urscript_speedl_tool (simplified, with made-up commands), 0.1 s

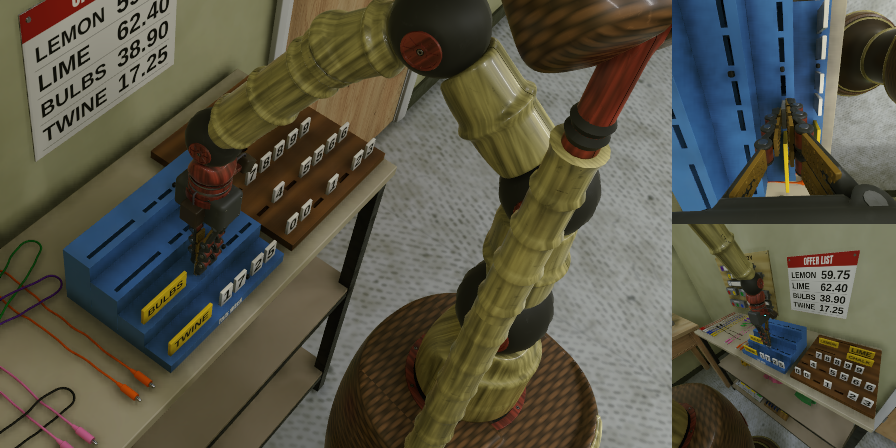R -15 1211 919, -1 100 1, 82 1 -57, 5. Camera 1302, 13 76 64, 99 -17 0

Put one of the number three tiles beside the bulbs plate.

speedl(in_tool([0.000, 0.000, 0.000, 0.00, 0.00, 0.00]), a=5)
rq_move(255)
